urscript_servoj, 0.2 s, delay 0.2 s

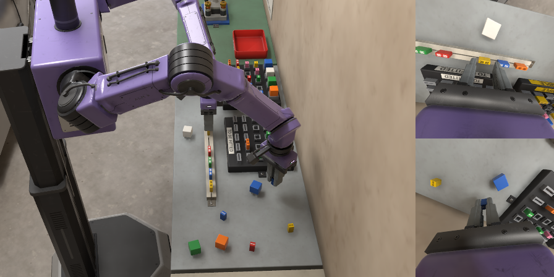R joints 125 19 9 88 -17 -48 -5, 548 -303 939, 0 0 -100, -49 87 0, 13. L joints 103 10 59 100 79 70 -126, 416 -12 924, 0 0 -100, 18 98 0, 39. Torso joints 833. Base. Camera 176 -1152 1987, 15 70 -70, 98 -21 -1
servoj([2.1858, 0.3375, 0.1572, 1.5345, -0.2926, -0.8300, -0.0885]) # right
rq_move(221) # right
servoj([1.7934, 0.1826, 1.0219, 1.7489, 1.3839, 1.2215, -2.1993]) # left
rq_move(150) # left
set_torso([0.833])
set_base([0.000, 0.000, 0.0000])

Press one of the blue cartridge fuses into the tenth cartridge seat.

servoj([2.1801, 0.1661, 0.1583, 1.4875, -0.1226, -0.8516, 0.2464]) # right
rq_move(255) # right
servoj([1.7933, 0.1835, 1.0222, 1.7495, 1.3838, 1.2207, -2.1990]) # left
set_base([0.000, 0.000, -0.0003])
